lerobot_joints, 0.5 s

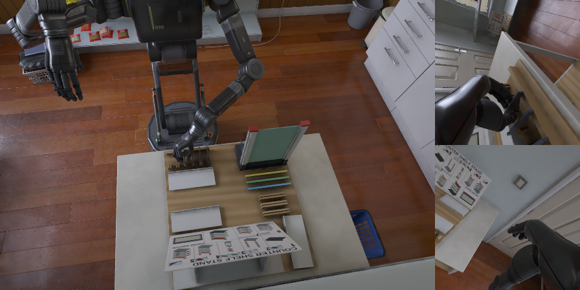R joints 102 52 -56 98 -104 105 -140, 472 -283 1316, 0 0 -100, 100 0 0, 96, tips 15 -12 123, 21 106 124, 4 106 125, -13 107 122, -28 104 102. L joints 50 23 -69 80 58 -39 -52, 547 3 862, 54 0 -84, 0 100 0, 13, tips 15 -33 125, 23 -61 125, 6 -61 125, -10 -40 66, -21 -39 60. Torso joints 377. Base. Camera 1096 19 1981, -47 11 -88, 15 99 4
{"right_j1.pos": 101.6, "right_j2.pos": 52.0, "right_j3.pos": -56.2, "right_j4.pos": 98.5, "right_j5.pos": -103.9, "right_j6.pos": 104.6, "right_j7.pos": -140.0, "right_grip.pos": 100, "right_thumb_x.pos": 15.0, "right_thumb_y.pos": -12.0, "right_thumb_z.pos": 123.1, "right_index_x.pos": 21.1, "right_index_y.pos": 105.7, "right_index_z.pos": 124.2, "right_middle_x.pos": 4.0, "right_middle_y.pos": 106.3, "right_middle_z.pos": 125.3, "right_ring_x.pos": -12.5, "right_ring_y.pos": 106.7, "right_ring_z.pos": 121.6, "right_little_x.pos": -28.1, "right_little_y.pos": 104.4, "right_little_z.pos": 102.2, "left_j1.pos": 50.4, "left_j2.pos": 23.0, "left_j3.pos": -69.2, "left_j4.pos": 80.1, "left_j5.pos": 57.7, "left_j6.pos": -38.8, "left_j7.pos": -51.9, "left_grip.pos": 13, "left_thumb_x.pos": 15.1, "left_thumb_y.pos": -32.9, "left_thumb_z.pos": 124.8, "left_index_x.pos": 23.4, "left_index_y.pos": -60.9, "left_index_z.pos": 125.2, "left_middle_x.pos": 5.9, "left_middle_y.pos": -60.7, "left_middle_z.pos": 125.5, "left_ring_x.pos": -9.8, "left_ring_y.pos": -39.9, "left_ring_z.pos": 66.1, "left_little_x.pos": -21.0, "left_little_y.pos": -38.8, "left_little_z.pos": 59.6, "t1.pos": 376.6, "forward.pos": 0.0, "left.pos": 0.0, "turn_left.pos": 0.0}

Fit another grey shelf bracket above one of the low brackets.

{"right_j1.pos": 101.6, "right_j2.pos": 52.0, "right_j3.pos": -56.2, "right_j4.pos": 98.5, "right_j5.pos": -103.9, "right_j6.pos": 104.6, "right_j7.pos": -140.0, "right_grip.pos": 100, "right_thumb_x.pos": 14.9, "right_thumb_y.pos": -12.0, "right_thumb_z.pos": 123.1, "right_index_x.pos": 21.1, "right_index_y.pos": 105.6, "right_index_z.pos": 124.3, "right_middle_x.pos": 3.9, "right_middle_y.pos": 106.3, "right_middle_z.pos": 125.3, "right_ring_x.pos": -12.6, "right_ring_y.pos": 106.7, "right_ring_z.pos": 121.6, "right_little_x.pos": -28.2, "right_little_y.pos": 104.3, "right_little_z.pos": 102.2, "left_j1.pos": 50.4, "left_j2.pos": 23.0, "left_j3.pos": -69.2, "left_j4.pos": 80.1, "left_j5.pos": 57.7, "left_j6.pos": -38.8, "left_j7.pos": -51.8, "left_grip.pos": 0, "left_thumb_x.pos": 15.3, "left_thumb_y.pos": -40.7, "left_thumb_z.pos": 124.5, "left_index_x.pos": 23.5, "left_index_y.pos": -52.2, "left_index_z.pos": 125.3, "left_middle_x.pos": 5.9, "left_middle_y.pos": -53.6, "left_middle_z.pos": 125.2, "left_ring_x.pos": -9.9, "left_ring_y.pos": -39.9, "left_ring_z.pos": 66.1, "left_little_x.pos": -21.1, "left_little_y.pos": -38.7, "left_little_z.pos": 59.7, "t1.pos": 376.6, "forward.pos": 0.0, "left.pos": 0.0, "turn_left.pos": 0.0}
